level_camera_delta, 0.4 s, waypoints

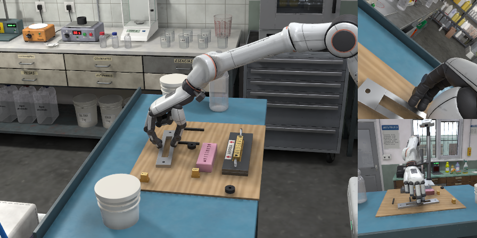R -68 758 1438, -2 100 0, -99 -2 12, 26, tips 21 44 175, 33 89 177, 9 93 178, -14 59 85, -31 58 77. Base. Camera 795, -2 43 90, 100 4 0

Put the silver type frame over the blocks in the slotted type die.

R500466500500500500486t503522493i499491497m499488496r500500500l501500500 B500501500
